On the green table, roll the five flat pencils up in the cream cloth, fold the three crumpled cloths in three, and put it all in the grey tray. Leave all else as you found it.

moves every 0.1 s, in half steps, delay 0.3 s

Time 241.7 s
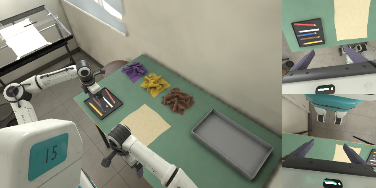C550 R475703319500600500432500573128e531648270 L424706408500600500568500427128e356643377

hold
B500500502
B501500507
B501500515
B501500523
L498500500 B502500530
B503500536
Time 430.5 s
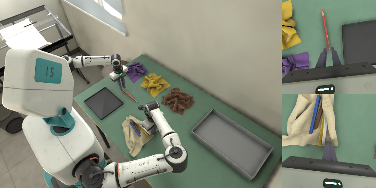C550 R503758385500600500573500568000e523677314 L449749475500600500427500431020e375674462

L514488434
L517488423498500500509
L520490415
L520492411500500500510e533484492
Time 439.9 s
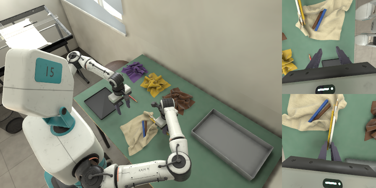C550 R521745380500600500575500566015e525672305 L458732413500600500427500431061e396662455

hold
hold
hold
hold
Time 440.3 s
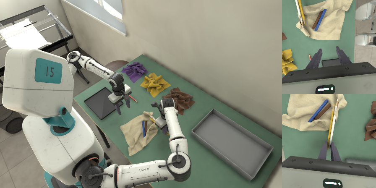C550 R521745380500600500575500566015e525672305 L458732413500600500427500431061e396662455

hold
hold
hold
hold
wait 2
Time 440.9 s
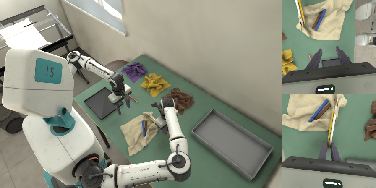C550 R521745380500600500575500566015e525672305 L458732413500600500427500431061e396662455

hold
hold
hold
hold
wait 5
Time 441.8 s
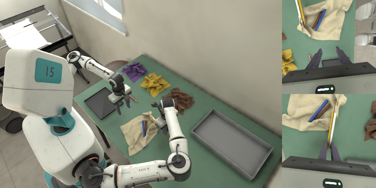C550 R521745380500600500575500566015e525672305 L458732413500600500427500431061e396662455

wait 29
L508506501500500500493
L516512500500500500478
L528522501
L538532501500500500460
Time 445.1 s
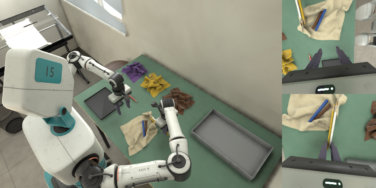C550 R521745380500600500575500566015e525672305 L458732413500600500427500431061e396662455

L544538501
L549540502500500498487
L547542502
L542544501500500500494
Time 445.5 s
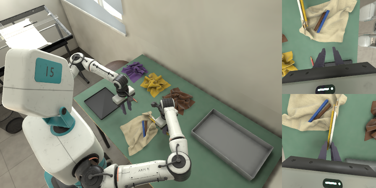C550 R521745380500600500575500566015e525672305 L463735413500600500427500431031e401665453

L534540500
L524536501502500498500
L514532500
L506528499e504506498
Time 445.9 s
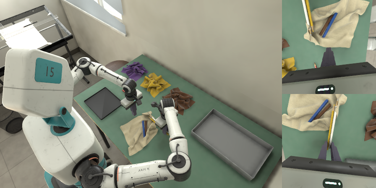C550 R521745380500600500575500566015e525672305 L474746413499600499427499431000e409671449

L502526502
L502524500
L502520500
L502514500
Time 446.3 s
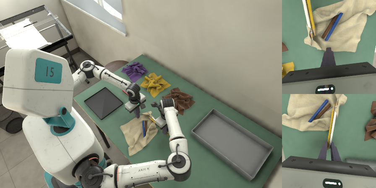C550 R521745380500600500575500566015e525672305 L478753413500600500427500431000e412674447

hold
hold
hold
R502500498
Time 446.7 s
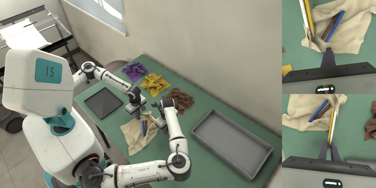C550 R521745380500600500575500566015e525672305 L478758413500600500427500431000e413676447

R507500493
R512502486
R518504480
R521504473
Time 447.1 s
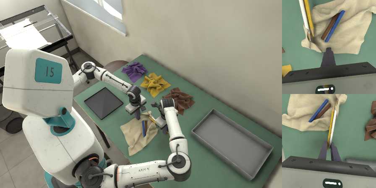C550 R521745380500600500575500566015e525672305 L478758413500600500427500431000e413676447

R527504471
R530506466
R532506464
R532506464500498500500
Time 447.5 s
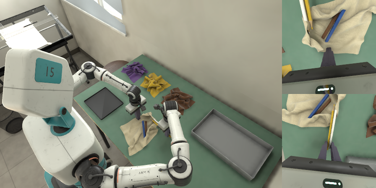C550 R524746376500600500575500566015e525672301 L478758413500600500427500431000e413676447

R534506464
R534506462
R532504462
R530504466
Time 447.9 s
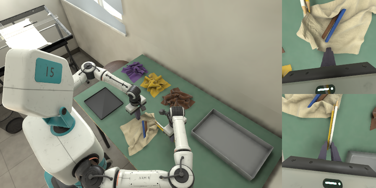C550 R531747369500600500575500566015e525674293 L478758413500600500427500431000e413676447

R529506470
R523504475
R519504478
R514502484
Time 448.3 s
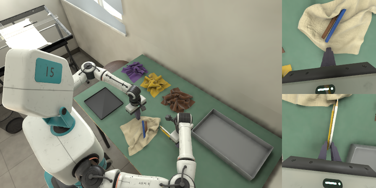C550 R539748360500600500574500567015e525675286 L478758413500600500427500431000e413676447

R509502491
R503500496
hold
hold
